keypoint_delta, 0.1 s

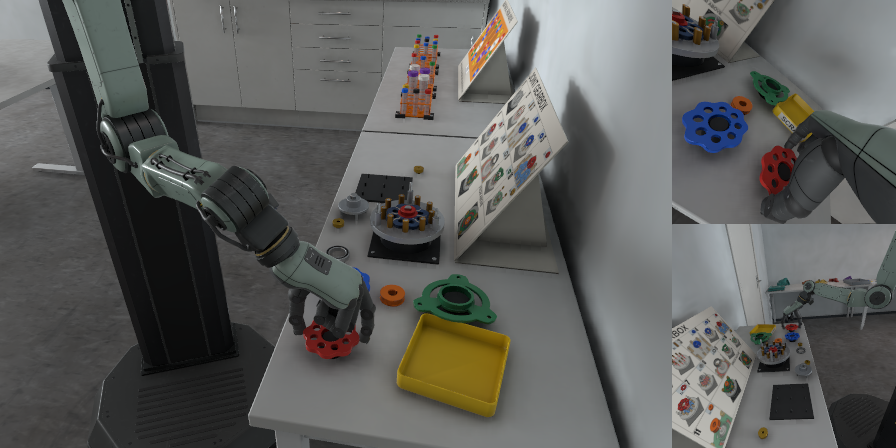R -15 567 575, 0 100 -3, 98 0 -19, 57, tips 20 5 148, 20 106 150, 8 54 76, -14 51 67. Base. Camera 603, -1 54 84, 100 2 0

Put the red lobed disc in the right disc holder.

R499500500496500501504500498t500499500i500501500m500500501r500500500 B500500500
